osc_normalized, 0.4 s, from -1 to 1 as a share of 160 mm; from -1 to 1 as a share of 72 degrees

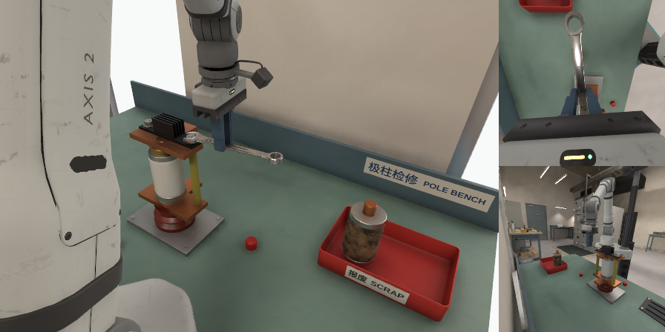R 287 428 261, 1 0 -100, -71 -70 -1, 18. Base. Camera 162 -135 594, 25 79 -56, 95 -30 0

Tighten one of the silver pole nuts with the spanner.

[-0.115, -0.077, 0.000, 0.005, -0.005, -0.221, 1.00, 0.000, 0.000, 0.000]
